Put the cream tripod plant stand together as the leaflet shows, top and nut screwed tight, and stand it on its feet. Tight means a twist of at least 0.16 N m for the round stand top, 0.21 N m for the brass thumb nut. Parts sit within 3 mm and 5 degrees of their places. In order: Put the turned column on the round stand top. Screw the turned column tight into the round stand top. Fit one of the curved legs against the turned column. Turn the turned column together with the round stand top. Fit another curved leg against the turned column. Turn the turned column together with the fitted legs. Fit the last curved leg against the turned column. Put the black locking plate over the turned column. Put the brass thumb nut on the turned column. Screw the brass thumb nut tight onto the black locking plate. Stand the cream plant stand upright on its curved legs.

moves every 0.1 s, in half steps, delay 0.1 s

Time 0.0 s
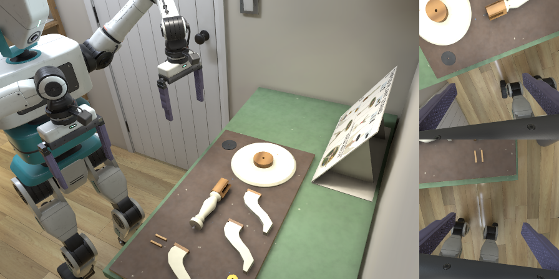C538 R406652413500600500432500427128e339595381 L467651481500600500432500426128e446573552

hold
R500494500 L500494500
R500480500e500482500 L500480500e500482500
R500464500e500464500 L500464500e500464500
R500458500e500458500 L500458500e500458500
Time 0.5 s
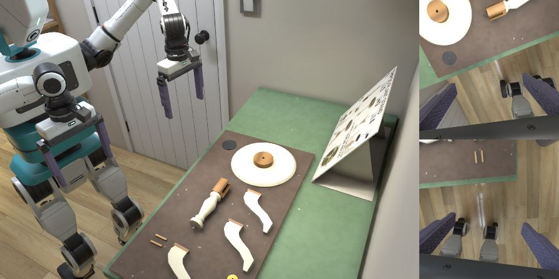C538 R406650413500600500432500427128e339593381 L467649481500600500432500426128e446572552

R500464500e500462500 L500464500e500462500
R500476500e500472500 L500476500e502472500
Le502488500
hold
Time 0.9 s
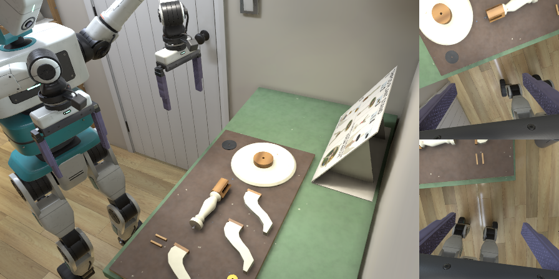C538 R406642413500600500432500427128e339585381 L467641481500600500432500426128e446563552

hold
hold
hold
B500500504
B500500512
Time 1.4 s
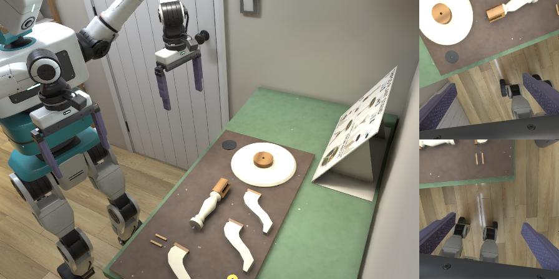C538 R406642413500600500432500427128e339585381 L467641481500600500432500426128e446563552

B500500521
R502500502 L502500502 B500500531
B500500540
L500500502 B500500548
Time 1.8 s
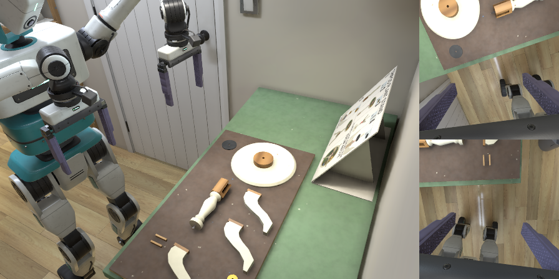C538 R411642417500600500437500422128e346585381 L468641489500600500437500422128e443563559

R500500502 L500500502 B500500556
B500500562
B500500567
B500500572
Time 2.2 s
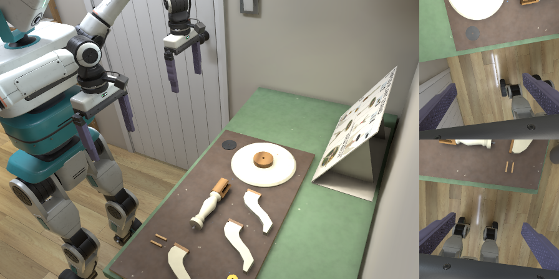C538 R424642431500600500451500413128e366585384 L468641511500600500451500413128e431563576

B500500575
B500500577
L498500502 B500500578
B500500578
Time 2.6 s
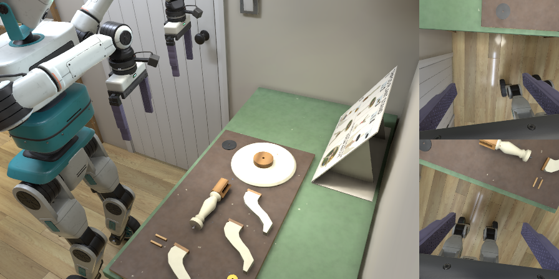C538 R437642453500600500472500404128e392585394 L462641541500600500473500404128e411563596

B500500576
B500500574
B500500570
B500500564
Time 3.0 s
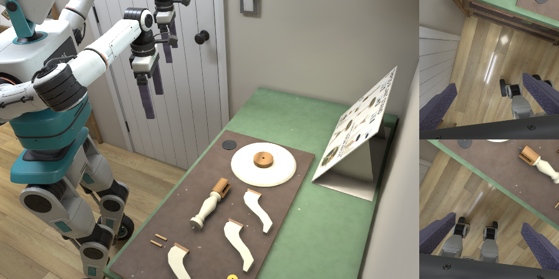C538 R446642478500600500496500400128e415585410 L448641570500600500496500400128e386564611

B500500558
L502500498 B500500551
B500500543
B500500535
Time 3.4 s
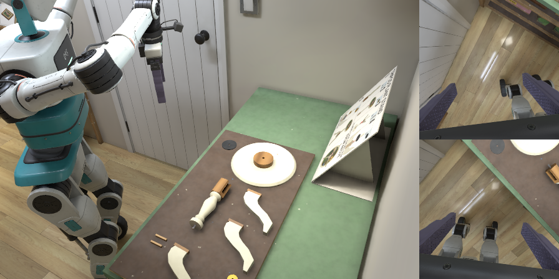C538 R448642498500600500514500401128e430585426 L433641589500600500515500401128e364564618

B500500526
B500500516
R500500498 L502498498 B501500507
B507500501
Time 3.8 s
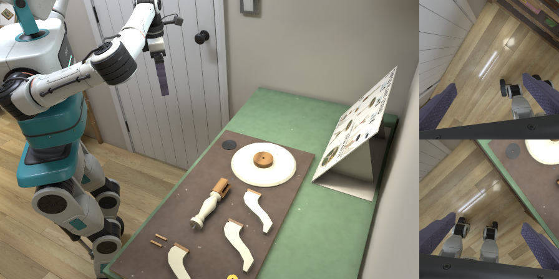C538 R447642508500600500523500403128e436585434 L425641597500600500523500403128e354563619

R502500498 B519500499
B533500500
B545500500
B554500500
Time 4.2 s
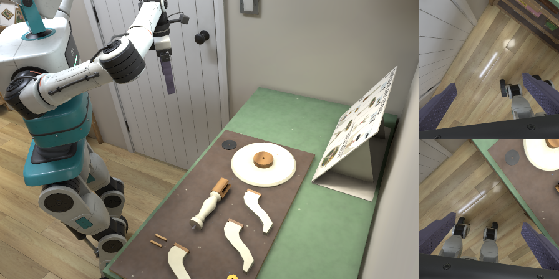C538 R455642509500600500523500403128e444585436 L433641598501600500523500403128e362563621

L502502500 B557500500
B556500501
B551500500
B543500500
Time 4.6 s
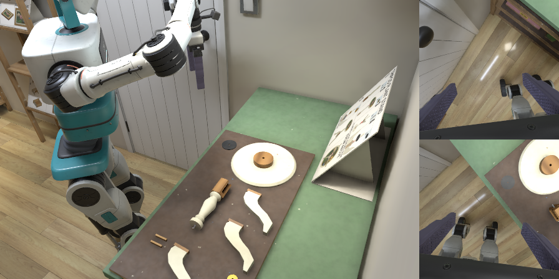C538 R479642515500600500523500403128e468585441 L458641604500600500523500403128e386563627

B531500500
B517500500
B504500497
B499500486
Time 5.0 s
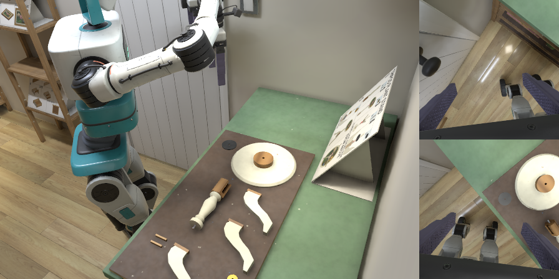C538 R494642518499600500523500403128e482585445 L472642608500600500523500403128e401563630

B499500469
L504500498 B500500453
R504502496 L504502496 B500500443
B500500437
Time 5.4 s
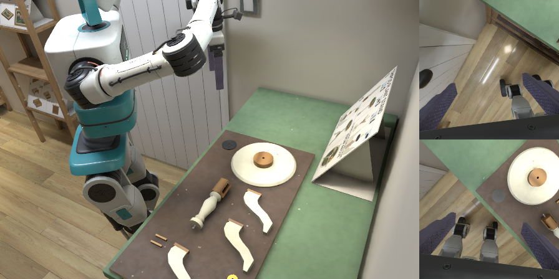C538 R494642509500600500514500401128e476585436 L480641599500600500515500401128e411563628

L498498498 B500500435
B501500439
R500500500 L502500500 B501500448
B500500460
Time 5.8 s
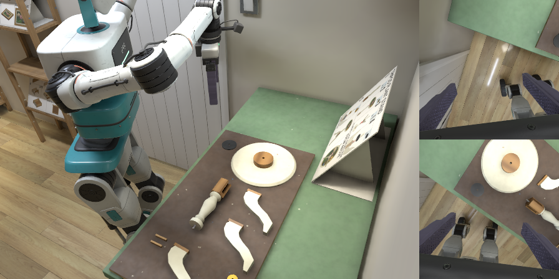C538 R491642487500600500495500400128e460585419 L495641578500600500495500400128e434563620

L498500502 B500500476
L498500504
R502500504
hold
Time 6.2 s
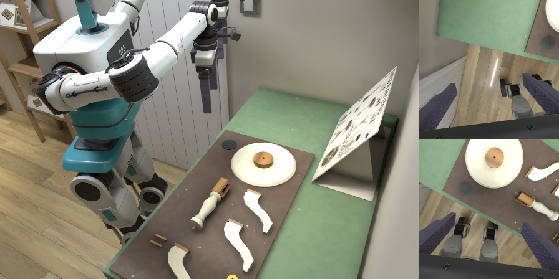C538 R489642478500600500486500401128e452585413 L501641569500600500487500401128e443563615

hold
hold
R500500500502504498500
R502500502504510496500
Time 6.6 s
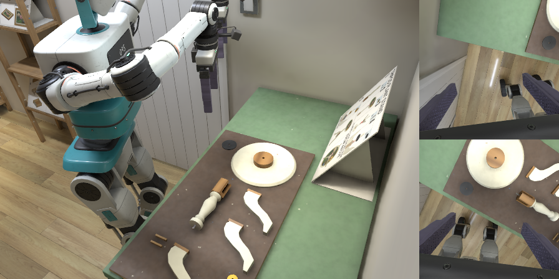C538 R489642478500600500487500401128e452585414 L500641569500600500487500401128e442563616

R504498500506518492500
R506498500509526488500
R506498500511530487500
R506498500511532487460
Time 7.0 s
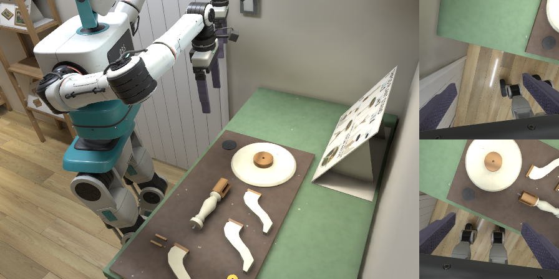C538 R490642479506600504474506404128e450585410 L500641569500600500487500401128e442563616

R506500500511532487460
R506500498511532487460
R508502496509532486460
R506502496509532486477
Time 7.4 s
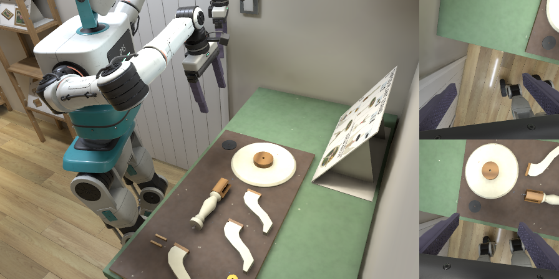C538 R491642479519598510452518414103e447585405 L500641569500600500487500401128e442563616

R506504494509532484500
R506504492509532484500
R506504492509532486500e487490489
R506504492507532486500
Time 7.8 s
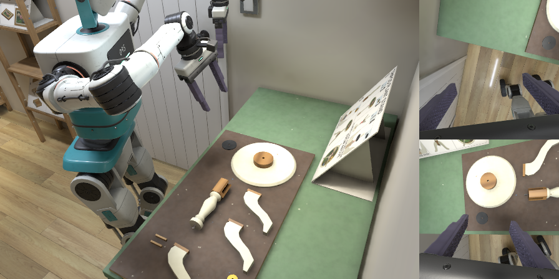C538 R493642477532594510435530430080e444585401 L500641569500600500487500401128e442563616

R507504490507532486500
R507506490507532484500
R505508488505532484500
R505508488505532484500
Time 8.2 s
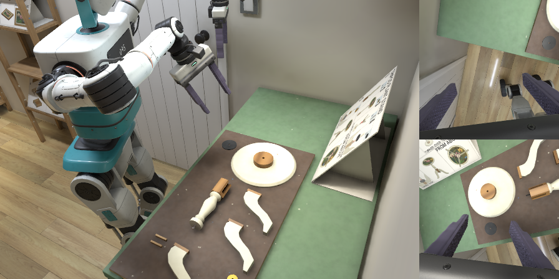C538 R494643475545589505424541450080e442583400 L500641569500600500487500401128e442563616

R505506488507532484500
R505508486507534486500
R505510486505534486500
R503510486505532484500
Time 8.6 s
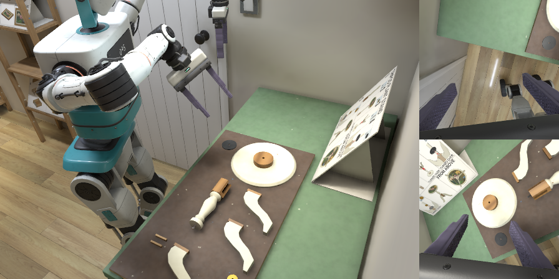C538 R495645472555583497419552473080e443583402 L500641569500600500487500401128e442563616

R503510484505532484500
R503510484503532484500
R503512484503532484500
R501510486505532484500e518498531
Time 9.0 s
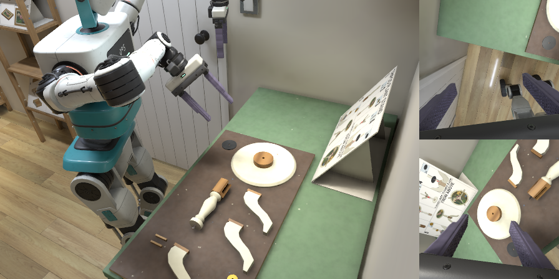C538 R496647469562577484422563495080e447583406 L500641569500600500487500401128e442563616

R501510484505532484500
R501512482503532484500
R501514482503534484500
R501512484503532484500e520496543
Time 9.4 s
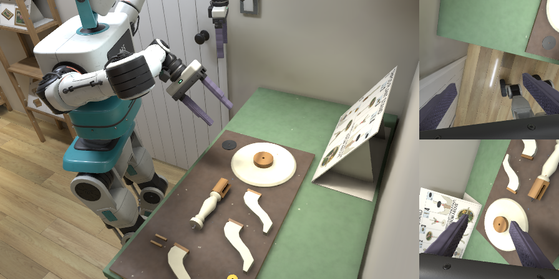C538 R496650465566569471432571516080e451583413 L500641569500600500487500401128e442563616

R501512482503532484500e513478549
R499512482503532482500e509468555
R499514482503532482500e507468560
R499514482503532484500e505470562
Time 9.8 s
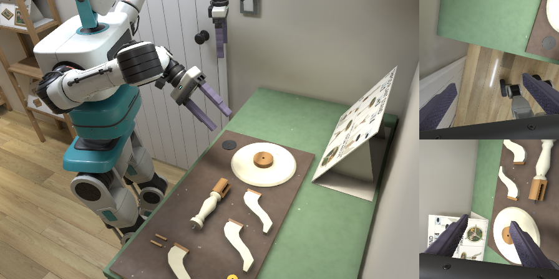C538 R497653462565563457446578531080e455580423 L500641569500600500487500401128e442563616

R497512482503532484500e507482556
R497514484503532482500e511502547
R497516484503532482500e509502547
R497516482503532482500e510504543
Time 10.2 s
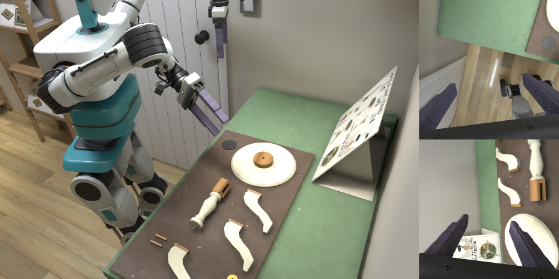C538 R496656457560554441469584545080e456577436 L500641569500600500487500401128e442563616

R497514482503532482500e510508539
R497516484503530484500e506504542
R497516484503530482500e506510536
R495514484503532482500
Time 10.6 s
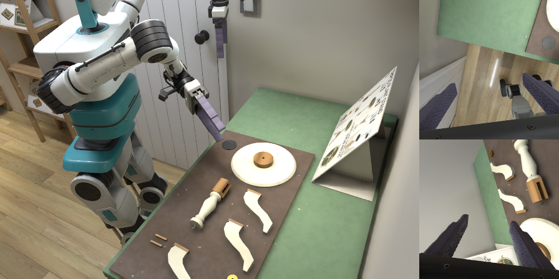C538 R496660453551548428493585552080e458578446 L500641569500600500487500401128e442563616

R495516484503530482500
R497516486503530482500
R495516486503530482500
R495518486503530480500
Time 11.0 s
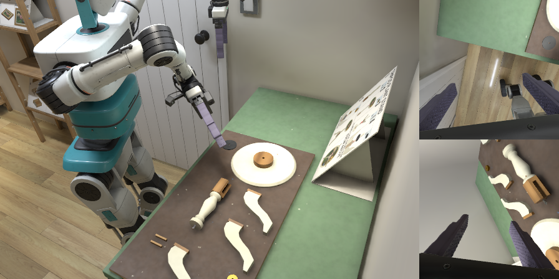C538 R495663450538543418518583553080e461583450 L500641569500600500487500401128e442563616

R495518486503530480500
R495516486503530482500
R497518488503530482500
R495518488503530480500
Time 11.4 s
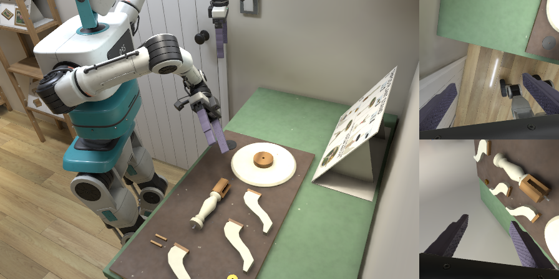C538 R493667447524540412542578547080e463590452 L500641569500600500487500401128e442563616

R495518488503530480500
R495518488505530480500
R495518488505528480500
R495518490503528480500
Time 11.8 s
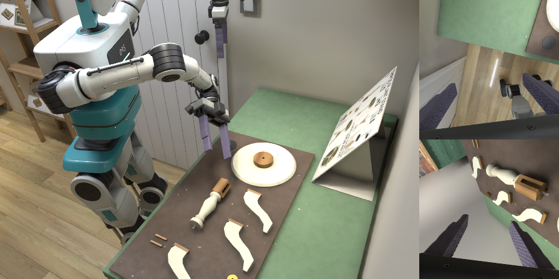C538 R492671444509540409563568536080e464596452 L500641569500600500487500401128e442563616

R497518490503530478500
R497520490503530478500
R497520490505528480500
R496518492505528480500
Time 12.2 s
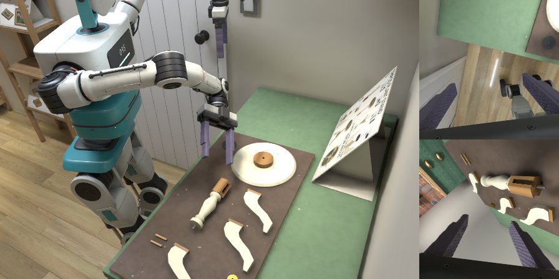C538 R491675442494543410580556521080e465601451 L500641569500600500487500401128e442563616

R496518494505528478500
R496518494505528478500
R496518494505528478500
R498520492505528478500
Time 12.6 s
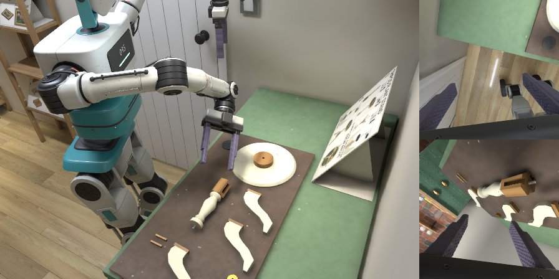C538 R490679440482548414591541504080e465604448 L500641569500600500487500401128e442563616

R498520494505530478500
R498520496505528478500
R498518496505528478500
R498518496507528476500
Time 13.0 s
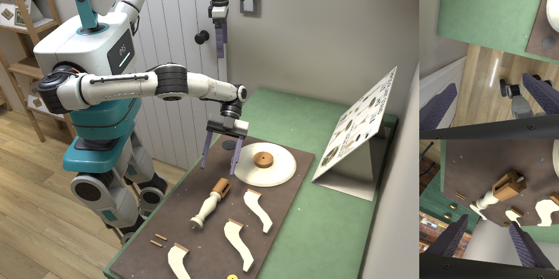C538 R490684439472555421595525484080e465607445 L500641569500600500487500401128e442563616

R500518496507526476500
R500518498507526478500
R500518498507526478500
R500516498505524480500
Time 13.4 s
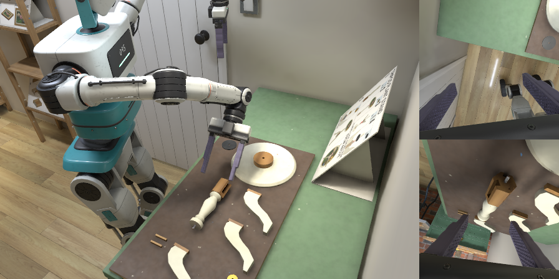C538 R490688438467564431593510464080e465607440 L500641569500600500487500401128e442563616

R500512498503518486500
R502508498503512490500
hold
R500500500
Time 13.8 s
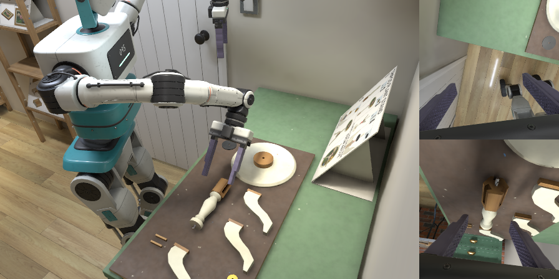C538 R490691437465570438587500451080e464607436 L500641569500600500487500401128e442563616

hold
hold
R500512500
R500524500
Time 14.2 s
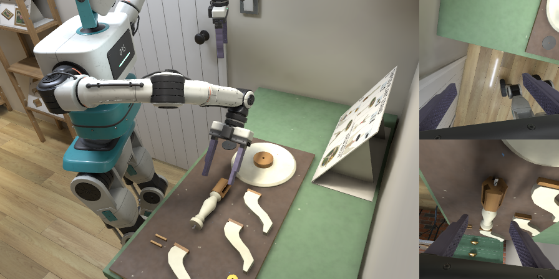C538 R490691437465571438587500451080e464606435 L500641569500600500487500401128e442563616

R500542502
R502556502
R500556500
R500546500502498500460
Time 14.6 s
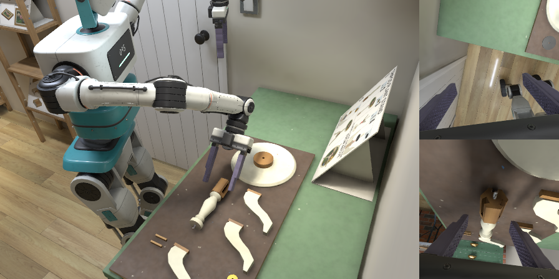C538 R490699438465570438587500451080e465613438 L500641569500600500487500401128e442563616

R500530500502498500460
R502516500500500498460
R502506500
R500502500500500500460
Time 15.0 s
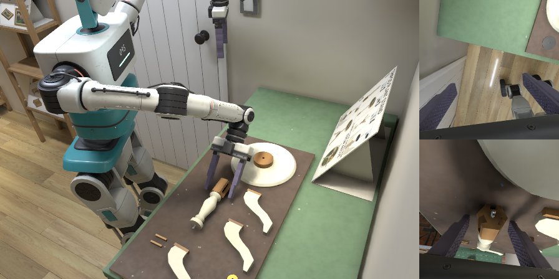C538 R490707438465571438587500451064e465618439 L500641569500600500487500401128e442563616

R500500500500500500460
R500500500500500500490
R500500500500500500490
R500500500500500500490
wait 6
R500490500
R500478500
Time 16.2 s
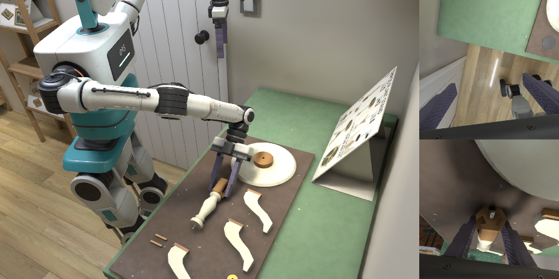C538 R490707438466571438587500451048e465618440 L500641569500600500487500401128e442563616

R502458502502500500500
R506444504504498500500
R519442511510496499500
R531446518518494497500
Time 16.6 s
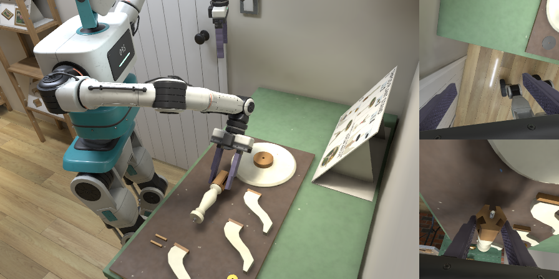C538 R492697438467573440588501453048e465611437 L500641569500600500487500401128e442563616

R541450524524492495500
R544456530530488494500
R546462533532488492500
R544466534530490492500
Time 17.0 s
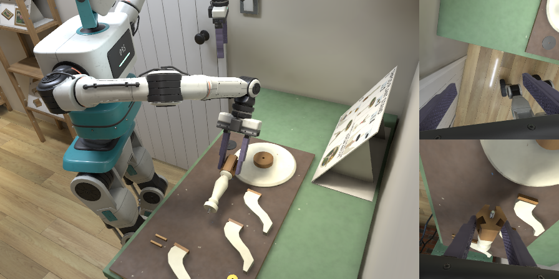C538 R501687444475585455591506460048e463603432 L500641569500600500487500401128e442563616

R540468534530490494500
R538468536532490494500
R536468536532490494500
R534472536532490494500
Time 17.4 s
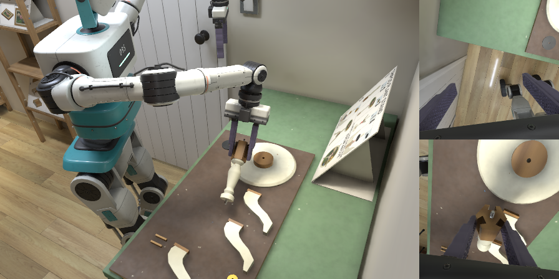C538 R510679452482595476595510469048e462599427 L500641569500600500487500401128e442563616

R532472534532490492500
R530472534532490492500
R528474532532490494500
R526476531534492494500
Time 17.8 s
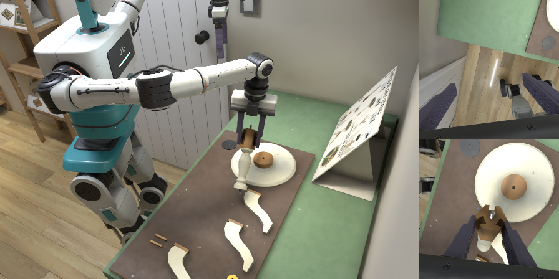C538 R517673460489599500597511480048e460598423 L500641569500600500487500401128e442563616

R526474531534492494500
R525472527532490494500
R523474527532492492500
R521474527532492492500
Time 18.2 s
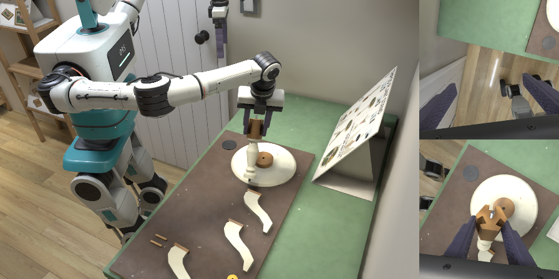C538 R523667467492596525599511490048e459601420 L500641569500600500487500401128e442563616

R519472523532492494500
R519472521532492494500
R519472521534492494500
R517472519534492492500
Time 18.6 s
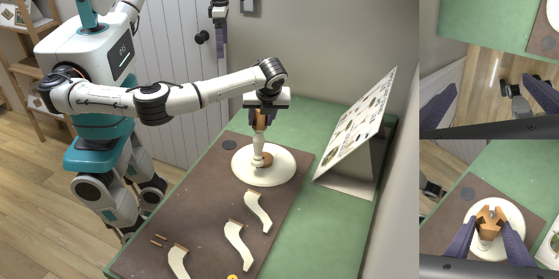C538 R527661472495587549600507498048e459605417 L500641569500600500487500401128e442563616

R513472515532492492500
R511474513528494494500
R509482511520496495500
R506488506514498497500
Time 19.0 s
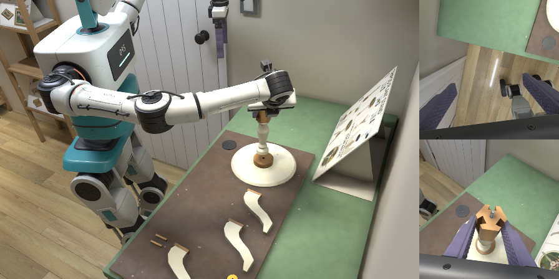C538 R530656475496574568600501505048e459610417 L500641569500600500487500401128e442563616

R502494502
hold
hold
R500498500500498500500
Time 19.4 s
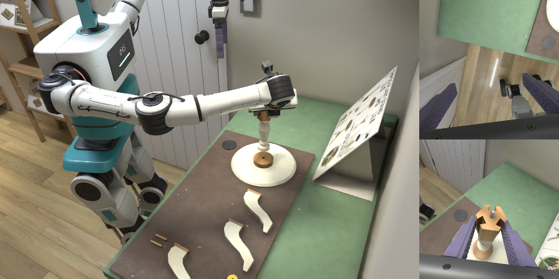C538 R531654476496571571600500505048e459611417 L500641569500600500487500401128e442563616

hold
hold
hold
R500500500
R500506500
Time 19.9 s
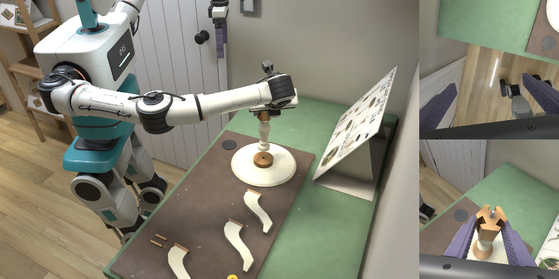C538 R531654476496571571600500506048e459611418 L500641569500600500487500401128e442563616

R500514500
R498522498
R498532498500502500500
R500534498
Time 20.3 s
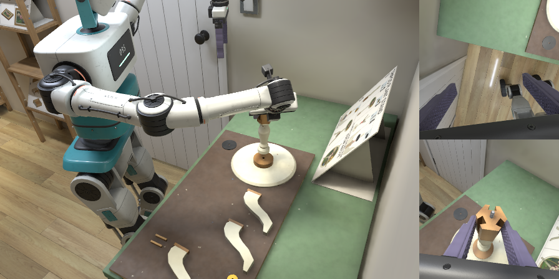C538 R531657476496571571600500506048e459612417 L501641569500600500487500401128e442563616

R500528498
R500518500
R500512500
R500506500
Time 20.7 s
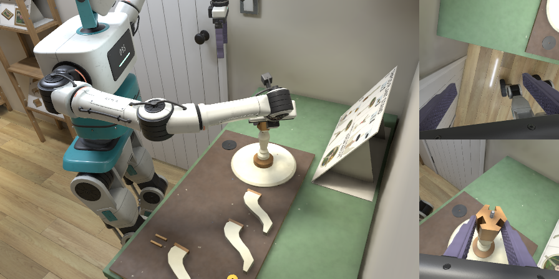C538 R530664475496571571600500505048e459615417 L501641569500600500487500401128e442563616

hold
hold
R500500500500500500512
hold
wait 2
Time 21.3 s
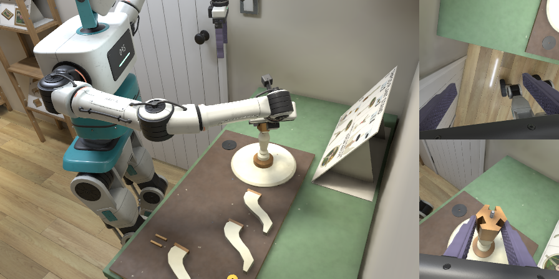C538 R531665475496571571600500505049e459616417 L500641569500600500487500401128e442563616

hold
R500500500
hold
R500500500494500500500
R500498500488500499500
R500496500478500499500
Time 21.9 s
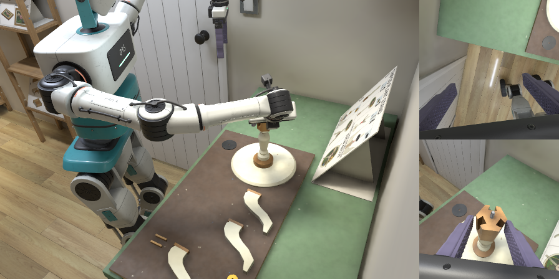C538 R531664475496572570600500505060e459615417 L500641569500600500487500401128e442563616

R500496498470500498500
R500494498466500498500
R498494496464500498500
R500492496462500498500
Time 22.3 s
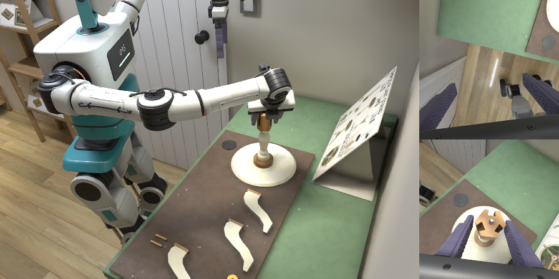C538 R531664475497585553600500505060e460608419 L500641569500600500487500401128e442563616

R500492496462500498500
R500490496464500498500
R500490496464500498500
R500490496464500498500
